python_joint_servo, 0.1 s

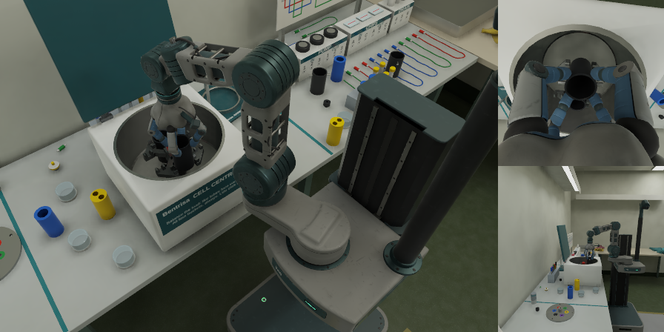R joints 77 -2 -7 122 0 66 -34, 169 -431 261, 0 0 -100, 75 -66 0, 51, tips 0 -36 156, 36 0 156, 0 34 156, -34 0 156. Torso joints 591. Base. Camera 494 269 1053, -40 -50 -77, -77 64 -1
arm.servo_j([1.341, -0.034, -0.128, 2.121, 0.008, 1.149, -0.588])
arm.gripper.move(0.051)
arm.move_thumb(0.000, -0.036, 0.156)
arm.move_index(0.036, 0.000, 0.156)
arm.move_middle(0.000, 0.034, 0.156)
arm.move_ring(-0.034, 0.000, 0.156)
torso.move(0.591)
base.move(0.000, 0.000, 0.000)

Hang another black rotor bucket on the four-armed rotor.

arm.servo_j([1.341, -0.033, -0.121, 2.146, 0.007, 1.117, -0.589])
arm.gripper.move(0.037)
arm.move_thumb(0.000, -0.020, 0.151)
arm.move_index(0.009, -0.002, 0.144)
arm.move_middle(0.000, 0.008, 0.144)
arm.move_ring(-0.007, -0.002, 0.144)
